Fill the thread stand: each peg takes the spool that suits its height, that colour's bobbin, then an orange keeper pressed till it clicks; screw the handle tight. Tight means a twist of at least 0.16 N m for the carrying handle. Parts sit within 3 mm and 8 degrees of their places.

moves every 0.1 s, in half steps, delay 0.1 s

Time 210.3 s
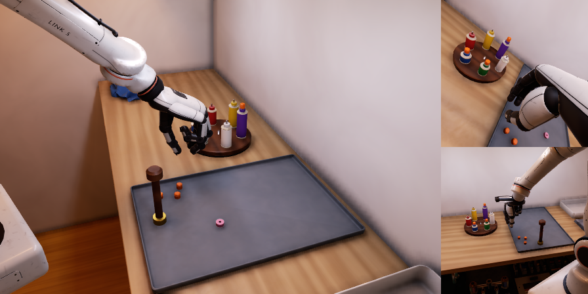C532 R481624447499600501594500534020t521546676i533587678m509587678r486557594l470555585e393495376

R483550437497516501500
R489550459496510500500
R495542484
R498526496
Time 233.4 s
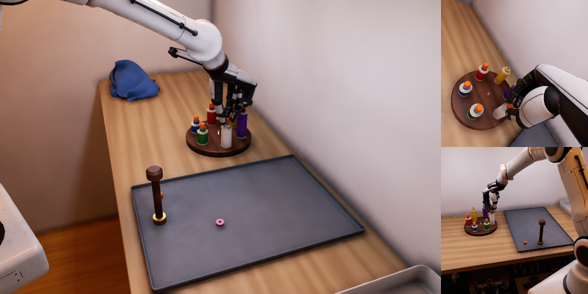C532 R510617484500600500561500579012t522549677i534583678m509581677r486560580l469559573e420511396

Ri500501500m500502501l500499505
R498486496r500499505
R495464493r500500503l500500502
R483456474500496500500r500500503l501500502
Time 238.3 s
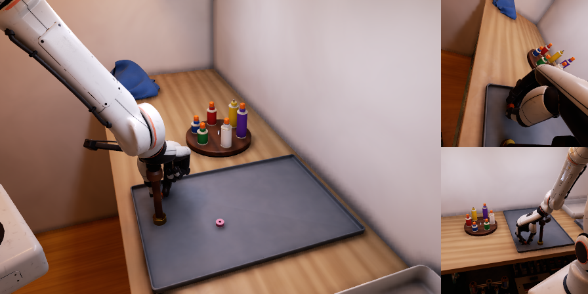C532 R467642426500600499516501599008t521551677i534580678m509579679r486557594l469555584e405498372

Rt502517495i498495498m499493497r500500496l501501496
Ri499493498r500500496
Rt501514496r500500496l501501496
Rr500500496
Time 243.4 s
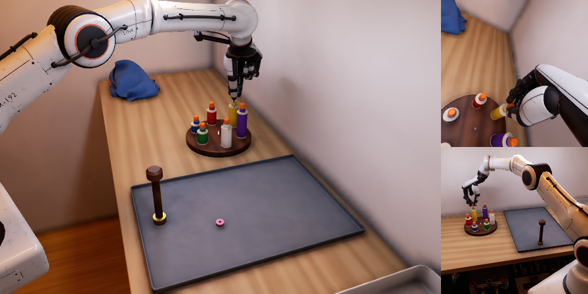C532 R517611517500600499517501599004t521554676i534580678m509578678r486561579l469559572e439542416

R499502497
R498504496
R497506498
R498506499
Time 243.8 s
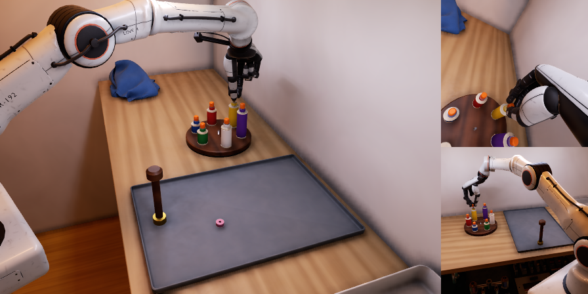C532 R517612517500600499517501599004t521554676i534580678m509578678r486561579l469559572e439541416

R499506497
R499506497
R499508497
R499506497
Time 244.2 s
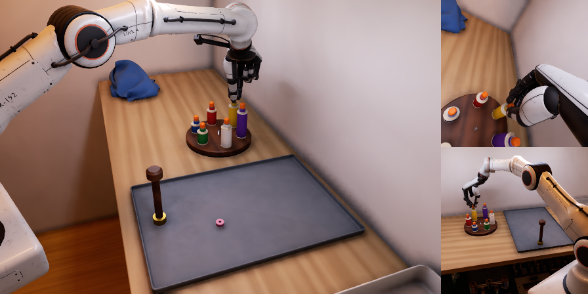C532 R517614517500600499517501599004t521554676i534580678m509578678r486561579l469559572e439542416

hold
hold
R498502499
R498508499t502521493i497488496m499491496r500500501
R498514499t503528489i497486494m499488494
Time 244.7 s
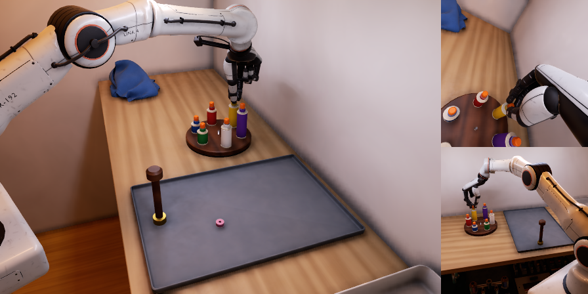C532 R517614517500600499517501599004t521553676i534580678m509578678r486561579l469559572e439542416

R498520499i497486494r499500500
R498526499500500500500t504529489i497485494
R499530497m500490496
R498528499i497488496m499489495r500500499
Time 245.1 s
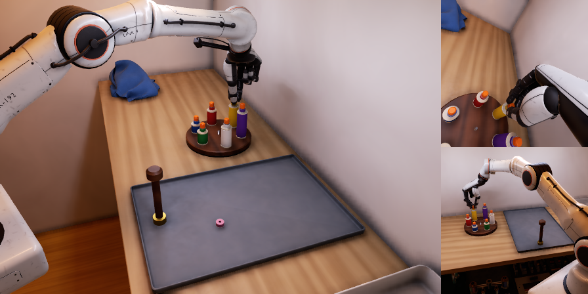C532 R517615517500600499517501599002t521553676i534579677m508576676r485561580l469559572e439542416

R498526499
R498518499
R498508499
R498502499
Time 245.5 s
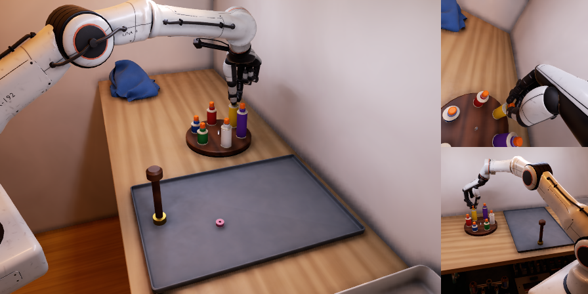C532 R517615517500600500517500599002t521554676i533579677m507575676r486561579l469559572e439542416

R500496500
hold
hold
hold
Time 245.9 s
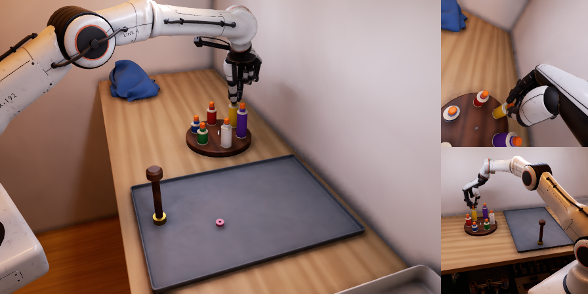C532 R517615516500600499517501599001t521554676i534580678m507574676r486561579l469559572e439542416

R498498499
hold
Ri497485494
hold
R499498497
hold
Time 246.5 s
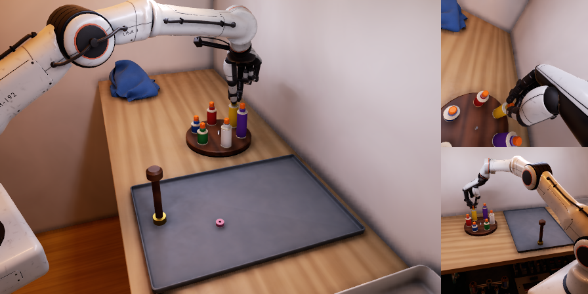C532 R517615516500600499517501599001t521555676i534580678m507574676r486561579l469559572e439541416

hold
R498498499
R499498497
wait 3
R498498499t503522492i497487495m500494497l499500500
Rt501508497i499495498m500498499r501500500
R499498502t500499500i500501500m500501500
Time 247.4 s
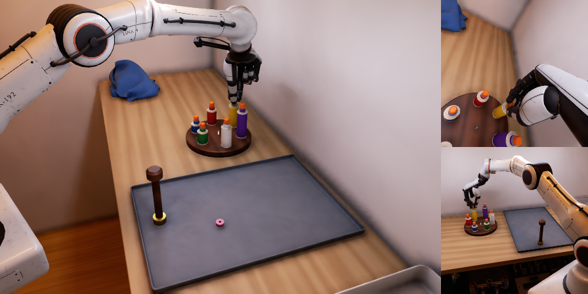C532 R517615516500600499517501599000t521555676i534581678m507573675r486561579l468559572e439541415

Rt500499500i500501500m500501500
Rt500499500i500502500m500502500
Rt500499499i500503500m500503500r499500500l501500500
Rt500496500i500505500m500508501r499499501l501499501
Rt500492500i499508500m501515502r499500505l501500504
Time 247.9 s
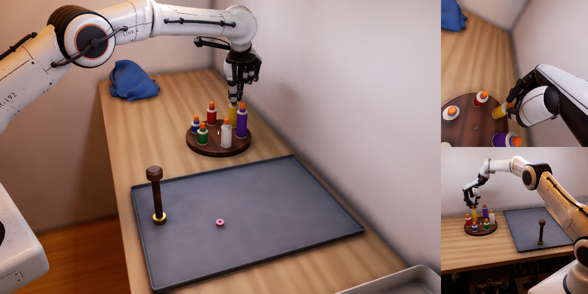C532 R517615516500600499517501599006t522552676i534583678m507574675r486561579l468559572e439541416

Ri499504500m502517502r500498505l501498505
Rt500496500m501509502r500498509l502497509
R499494497m501501501r500497508l501498507
R499478497r500500505l500500504
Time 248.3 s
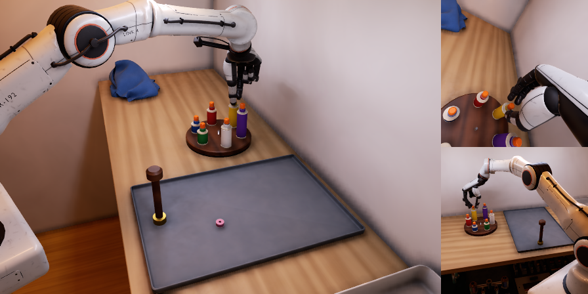C532 R517615517500600499517501599024t521544676i533589678m509591677r486559586l469557578e439541416

R499458497r500500503l500500503
R499448497r500500503
R499448497r500499502
R498466499r500499502l501500501
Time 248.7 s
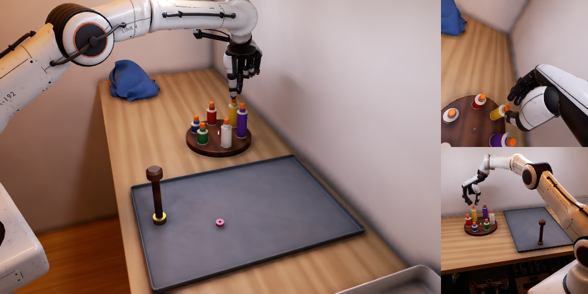C532 R517608517500600499517501599023t521544676i533589678m509589678r486558592l469556584e438541415

hold
hold
hold
hold
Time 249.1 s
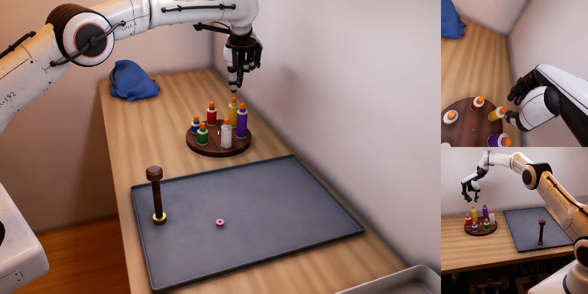C532 R517604517500600499517501599023t521544676i533589678m509589678r486557594l470556584e438541416

Rt500495501i500507502m499497498
Rt499478503i498526504m498481482
Rt500459503i496541503m498474457
Rt500453500i492545498m500478440
Rt501464496i493535494m501493455
